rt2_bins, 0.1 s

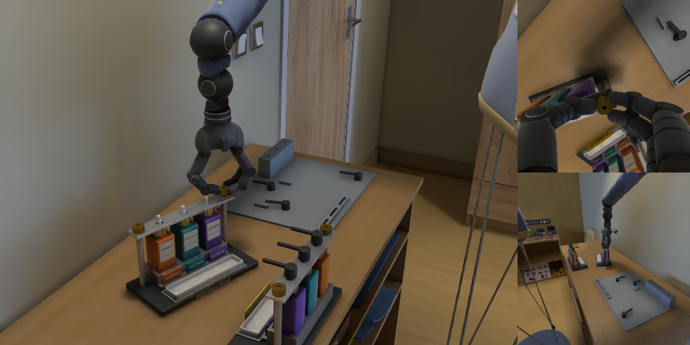R 722 -205 173, -4 0 -100, -96 -29 4, 14, tips 0 -20 158, 15 15 160, -15 17 160. Base. Camera 705 1090 841, -5 -90 -43, -100 5 1

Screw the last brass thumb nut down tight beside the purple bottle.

0 128 128 127 128 128 128 255 128 128 128 128 128 128 128 128 128 128 128 128
